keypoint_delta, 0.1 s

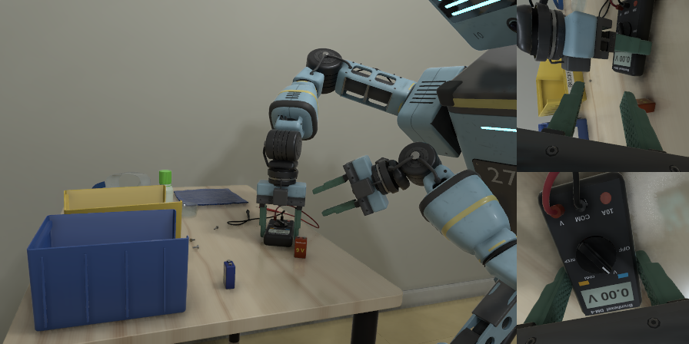R 63 306 902, 0 100 -1, 99 0 -13, 67. L 148 206 828, -81 47 35, 43 88 -19, 40. Camera 1047, 1 18 98, 100 -4 0

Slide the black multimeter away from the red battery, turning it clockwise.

R500499501510500498490500500 L500500500
